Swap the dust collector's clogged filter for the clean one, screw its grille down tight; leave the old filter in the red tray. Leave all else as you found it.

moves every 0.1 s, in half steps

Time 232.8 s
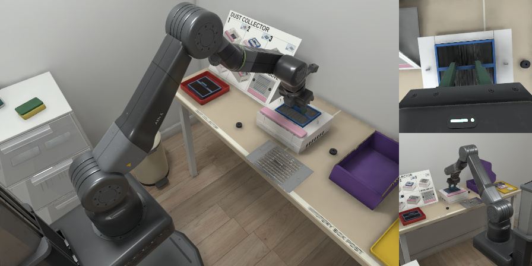C546 R582670438533591526562499422039e492565391

R498518499
R498514499
R498512499
R498510499
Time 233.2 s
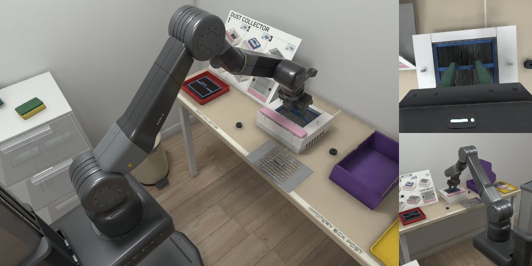C546 R582674438533591526562500422039e493567392

R498508499
hold
R498500499500500500500
hold
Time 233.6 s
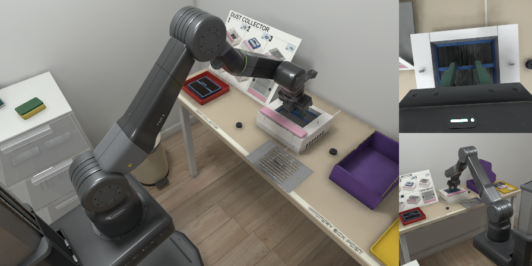C546 R582675438533591526562500422039e494567392

R498498499500500500513
hold
hold
hold
